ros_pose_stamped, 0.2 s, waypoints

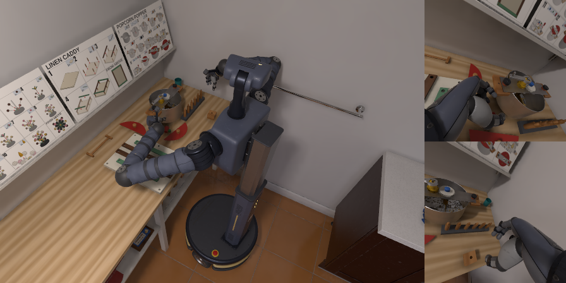R 409 -315 1123, 0 1 -100, 89 -46 0, 45, tips 15 17 124, 24 77 125, 6 77 125, -10 40 66, -21 39 59. L 535 8 1008, 16 -86 -49, -94 -29 19, 26, tips 15 -18 124, 15 -73 125, 6 -44 74, -10 -40 66, -22 -39 60. Base. Camera -334 761 2090, 36 -56 -75, -79 -60 7
right_pose: {position: {x: 0.4093, y: -0.3153, z: 1.1228}, orientation: {x: -0.854, y: -0.520, z: -0.002, w: 0.003}}
right_gripper: {position: 0.0447}
right_thumb: {thumb_x: 0.0151, thumb_y: 0.0171, thumb_z: 0.1243}
right_index: {index_x: 0.0238, index_y: 0.0767, index_z: 0.1255}
right_middle: {middle_x: 0.0060, middle_y: 0.0769, middle_z: 0.1251}
right_ring: {ring_x: -0.0101, ring_y: 0.0399, ring_z: 0.0658}
right_little: {little_x: -0.0212, little_y: 0.0391, little_z: 0.0593}
left_pose: {position: {x: 0.5354, y: 0.0080, z: 1.0082}, orientation: {x: 0.720, y: -0.475, z: 0.352, w: 0.363}}
left_gripper: {position: 0.0256}
left_thumb: {thumb_x: 0.0149, thumb_y: -0.0177, thumb_z: 0.1244}
left_index: {index_x: 0.0153, index_y: -0.0730, index_z: 0.1255}
left_middle: {middle_x: 0.0061, middle_y: -0.0436, middle_z: 0.0741}
left_ring: {ring_x: -0.0098, ring_y: -0.0402, ring_z: 0.0658}
left_little: {little_x: -0.0217, little_y: -0.0393, little_z: 0.0599}
base: {forward: 0.0000, left: 0.0000, turn_left: 0.000}

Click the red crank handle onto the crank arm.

right_pose: {position: {x: 0.4095, y: -0.3150, z: 1.1233}, orientation: {x: -0.854, y: -0.520, z: -0.002, w: 0.003}}
right_gripper: {position: 0.0449}
right_thumb: {thumb_x: 0.0150, thumb_y: 0.0171, thumb_z: 0.1243}
right_index: {index_x: 0.0237, index_y: 0.0762, index_z: 0.1253}
right_middle: {middle_x: 0.0060, middle_y: 0.0765, middle_z: 0.1250}
right_ring: {ring_x: -0.0102, ring_y: 0.0399, ring_z: 0.0657}
right_little: {little_x: -0.0209, little_y: 0.0390, little_z: 0.0594}
left_pose: {position: {x: 0.5333, y: 0.0029, z: 1.0077}, orientation: {x: 0.788, y: -0.494, z: 0.255, w: 0.264}}
left_gripper: {position: 0.0192}
left_thumb: {thumb_x: 0.0148, thumb_y: -0.0225, thumb_z: 0.1240}
left_index: {index_x: 0.0153, index_y: -0.0680, index_z: 0.1245}
left_middle: {middle_x: 0.0060, middle_y: -0.0438, middle_z: 0.0739}
left_ring: {ring_x: -0.0099, ring_y: -0.0402, ring_z: 0.0658}
left_little: {little_x: -0.0214, little_y: -0.0383, little_z: 0.0605}
base: {forward: -0.0001, left: 0.0000, turn_left: -0.001}
